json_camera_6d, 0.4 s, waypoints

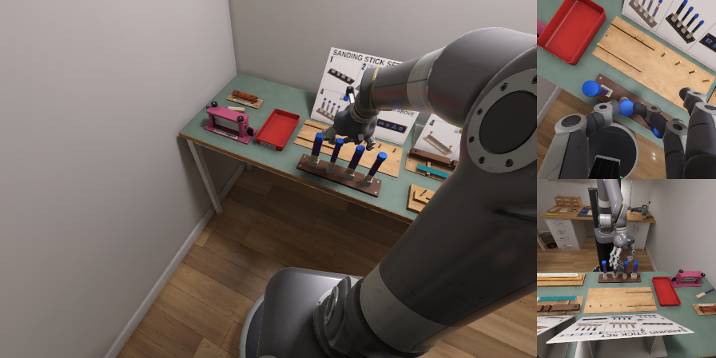R 241 -131 754, 1 22 98, 100 -6 1, 19, tips 0 -22 174, 30 95 176, 0 21 177, -30 94 176. Base. Camera 714, 0 -58 -82
{"arm": {"position": [0.241, -0.131, 0.754], "rotation": [-0.056, -0.974, 0.220, 0.998, -0.056, 0.006], "gripper": 0.019, "thumb": [0.000, -0.022, 0.174], "index": [0.030, 0.095, 0.176], "middle": [0.000, 0.021, 0.177], "ring": [-0.030, 0.094, 0.176]}, "base": [0.000, 0.000, 0.000]}

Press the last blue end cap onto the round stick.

{"arm": {"position": [0.241, -0.131, 0.754], "rotation": [-0.056, -0.974, 0.221, 0.998, -0.056, 0.006], "gripper": 0.030, "thumb": [0.000, -0.028, 0.175], "index": [0.030, 0.095, 0.176], "middle": [0.000, 0.026, 0.178], "ring": [-0.030, 0.093, 0.177]}, "base": [0.000, 0.000, 0.000]}
